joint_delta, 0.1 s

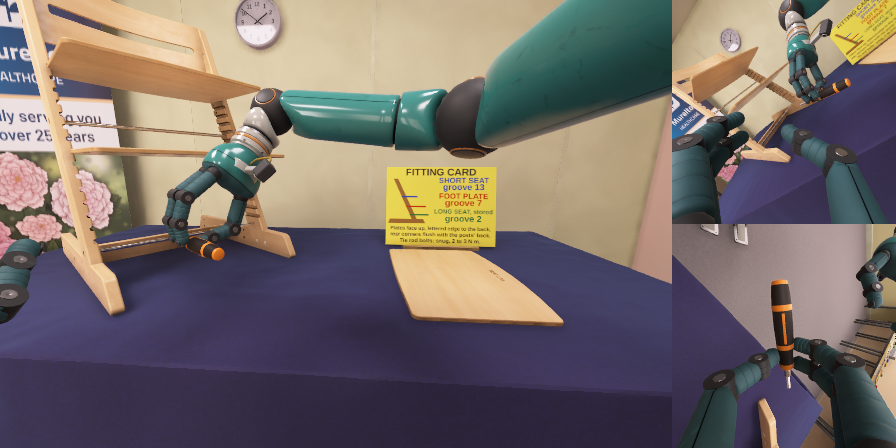R joints 77 62 -46 76 114 -81 -70, 565 -192 192, -5 62 -78, -11 77 63, 11, tips 0 -12 144, 12 16 147, -12 16 146. L joints 112 45 -126 122 134 72 5, 502 -38 225, 69 -72 4, -49 -51 -71, 38, tips 0 6 144, 12 -51 147, -12 -48 147. Torso joints 436. Base. Head -46 12. Camera 169 -67 288, 68 -70 -20, -72 -70 0

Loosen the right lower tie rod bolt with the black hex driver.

R457534529592495617643489t500530481i500472486m500474488 L500500500500500500500501t500501501i500500500m500500500 B500500500 E501500
